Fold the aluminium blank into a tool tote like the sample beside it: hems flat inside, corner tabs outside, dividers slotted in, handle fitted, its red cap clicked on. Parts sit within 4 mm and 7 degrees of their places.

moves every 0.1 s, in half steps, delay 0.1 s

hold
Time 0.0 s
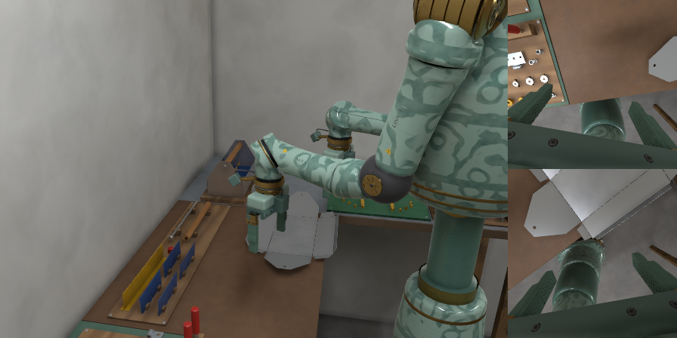C521 R564637564500600500557500582110e627578530 L512639496500600501556500583110e562576444

hold
Le486500488
hold
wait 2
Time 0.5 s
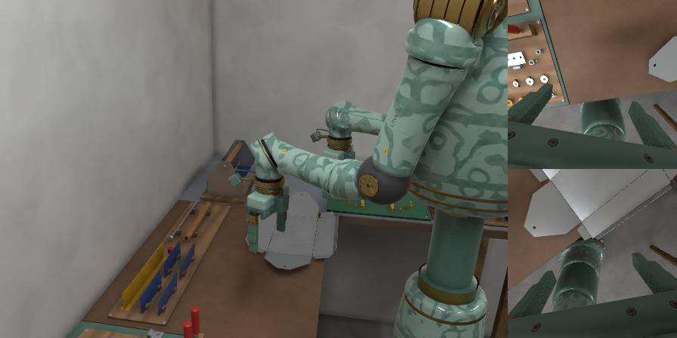C521 R564637564500600500557500582110e627578530 L512639496500600500556500583110e560576442

hold
Re505500506
Re509502516
hold
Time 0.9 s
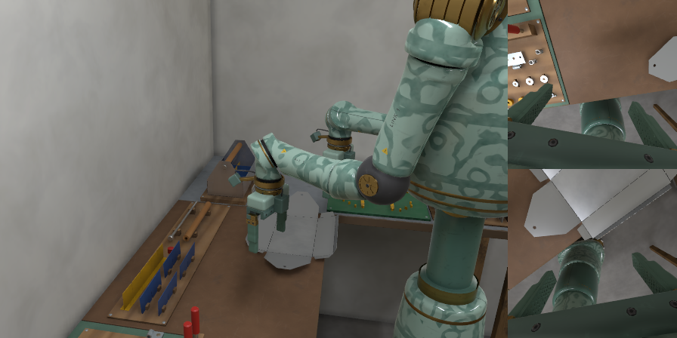C521 R564637564500600500557500582110e627578530 L512639496500600501556500583110e560576442

hold
hold
hold
B500497501
B502491504
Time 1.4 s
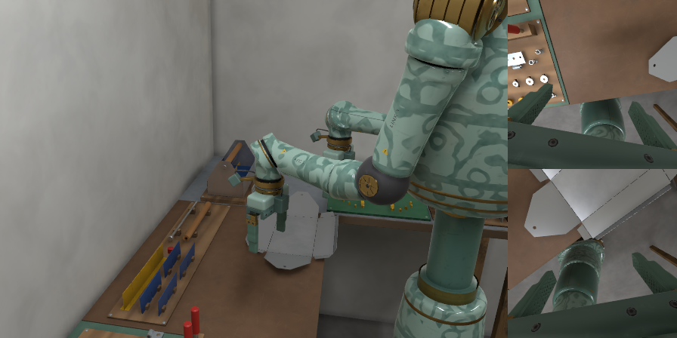C521 R564637564500600500557500582110e628578532 L512639496500600501556500583110e560576442

B503482509
B505474513
B506466516
B508459519
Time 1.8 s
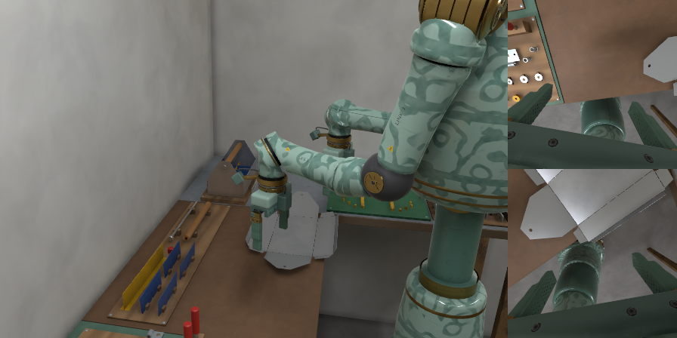C521 R564637570500600500554500584110e629578538 L515639501500600501554499584110e564576447

L501498502 B509453522
B510449525
R501500502 B510446526
B511443527
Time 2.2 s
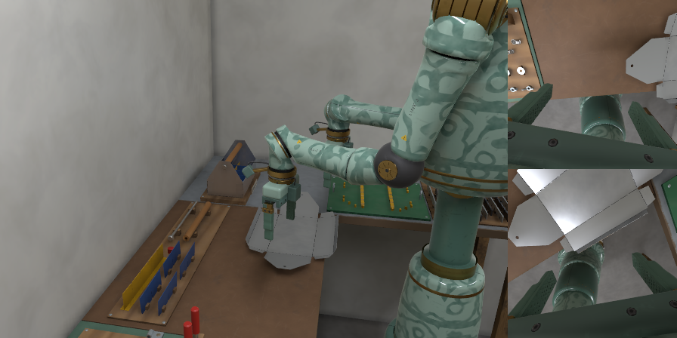C521 R566637585500600500549500587110e633578557 L521639513500600501548499587110e573576462

B511442528
B511443528
B511446526
B510450523
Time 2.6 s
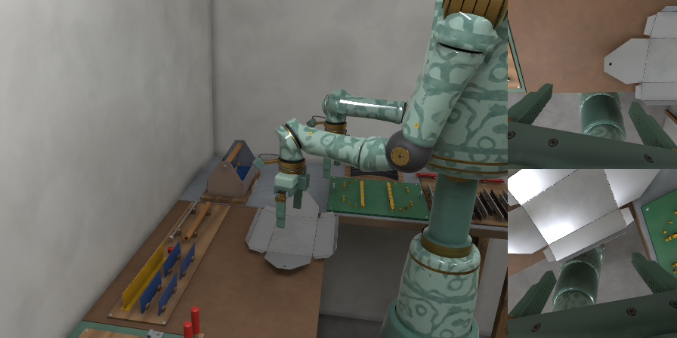C521 R567637604500600500542500591110e635578580 L528639528500600500541500591110e583576481

B509455521
B507460519
B506467516
B504475512
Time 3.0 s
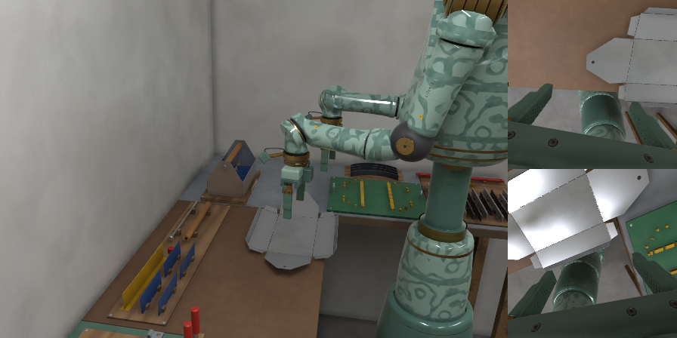C521 R566637618500600500536500593110e636578599 L532639540500600500536500593110e590576497

B503483508
hold
hold
hold
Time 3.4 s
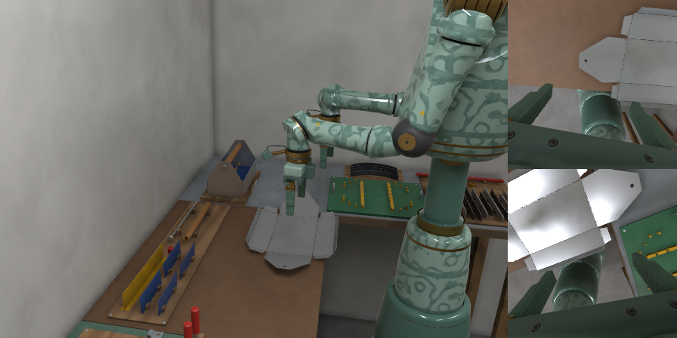C521 R566637623500600500534500594110e636578607 L533639544500600500534500594110e593576504

hold
hold
hold
Le494500491
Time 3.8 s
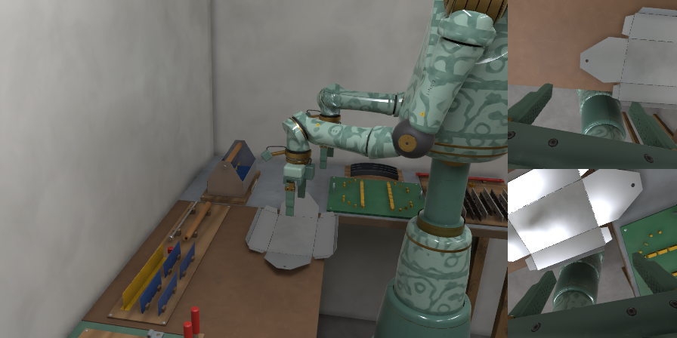C521 R566637622500600500534500594110e636578607 L533639544500600500534500594110e593576503

Le479498470
L499498498e463494452
Le455490447
L500500500e450486447
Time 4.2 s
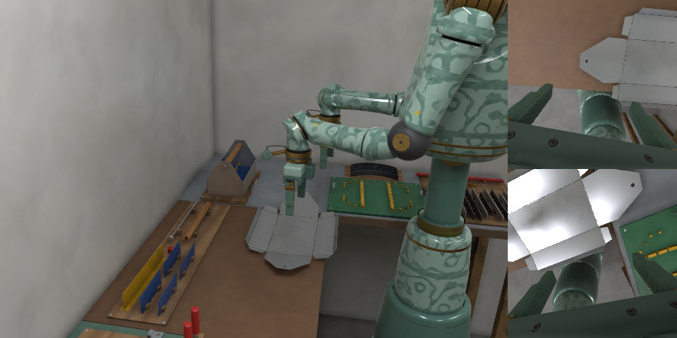C521 R566637622500600500534500594110e636578607 L533638544500600500534500594110e589576498

Le447482450
Le445476455
L500498500e443472461
Le443468465
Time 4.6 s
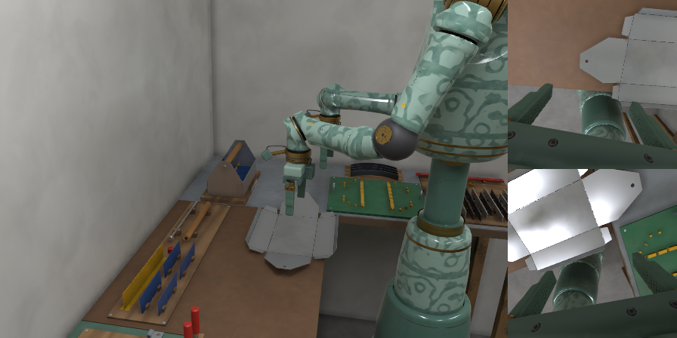C521 R566637622500600500534500594110e636578607 L533639544500600500534500594110e578572488

Le445464471
R501498502500498500460 L498496501502500499460e445462477
R497484514500486500460 L497478497500512500460e455466475
R494464528500472500460 L494454491500528500460e469472472
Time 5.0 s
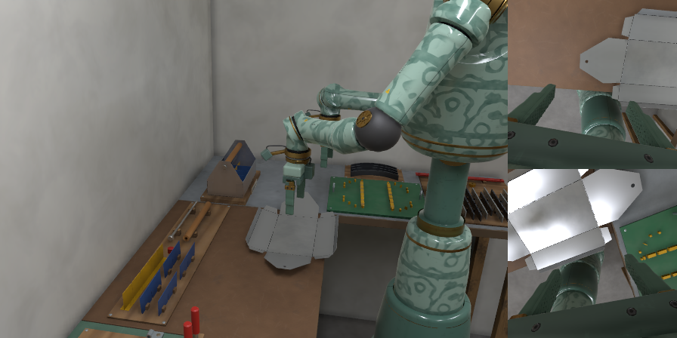C521 R566637622500600500533500594075e636578607 L533638544500600500535500594087e567565482

R492452538500464500460 L494440490500538500460
R491448541500460500460 L493436488500540500460
R491450541500460500470 L493438488499540498467
R491450541500460500500 L491438489499538498500
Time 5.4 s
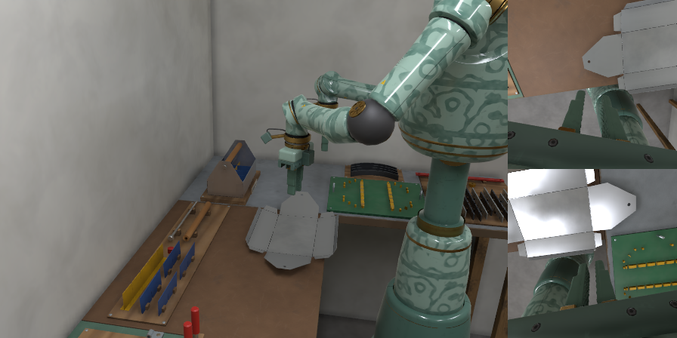C521 R564627630500600500507500600000e634577612 L532626541499600500558500581008e561560476

R491450541500462500500 L494438490500538500500
R490450539500462500500 L493436488500538500500
R491450541502460499500 L493438488499540498500
R491450541502460499500 L494438490499540498500
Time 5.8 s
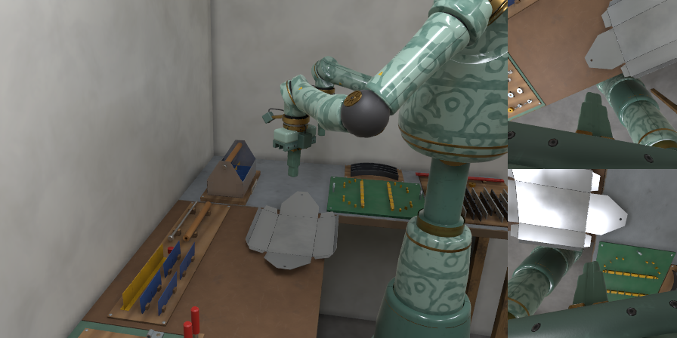C521 R562616638500600500479500598000e630575617 L530613539500600501578500562000e557554471

R491450541500460500500 L493438488500538500500
R491450541499460498500 L493436488500538500500
R492450538499462498500 L493438488500540500500
R492450538500462500500 L493438488500540500500
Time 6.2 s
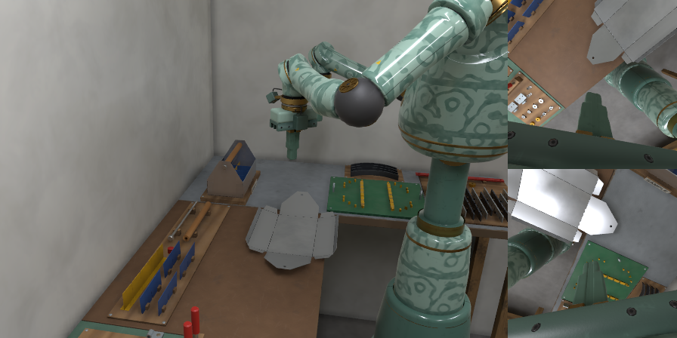C521 R559606647500600500452501588000e625573623 L528600537500600501593500538000e553548468

R490450539500460500500 L494438490499538498500
R489448541502460499500e486474562 L494436490499538498500
R491450541500460500500e507464601 L494438490500538500500
R493452542500460500500e512454609 L494438490498540501500
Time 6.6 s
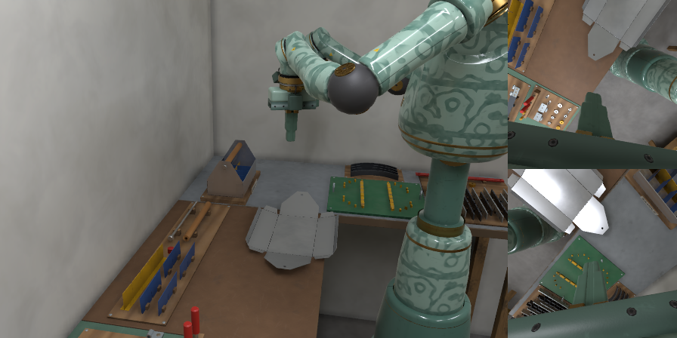C521 R557594656500600500426500568000e620567635 L526586534500600501600500507000e548539464

R495452541500462500500e508448594 L494436490498540501500
R494450539500462500500e503446581 L493438488500538500500
R492450538498462501500e498446570 L495458489499524498500
R492450538497460499500e495444562 L498482494499510498500
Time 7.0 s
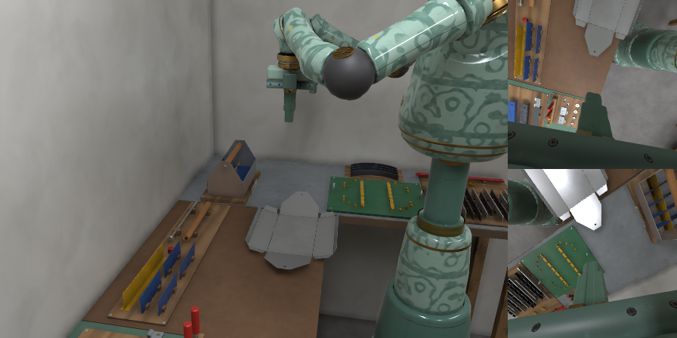C521 R555585663500600500412500547000e621558649 L525574532500600501599500483000e545534463

R492450538500460500500e494444554 L500498500500502500500
R492450540500462500500e496444547
R494466528500474500500e497462529
R498484512
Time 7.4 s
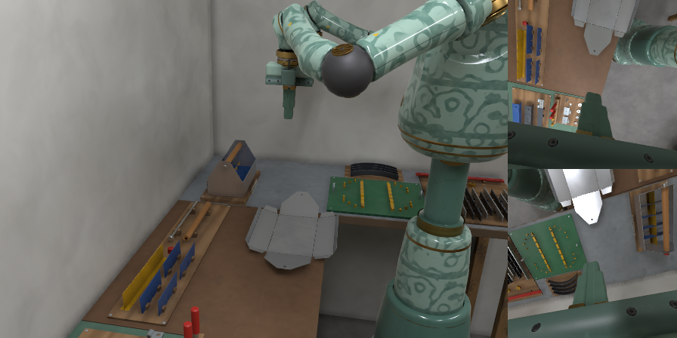C521 R553575671501600500402501522000e620547661 L525574532500600500598500481000e545533463

hold
hold
hold
R502502499 L502502499
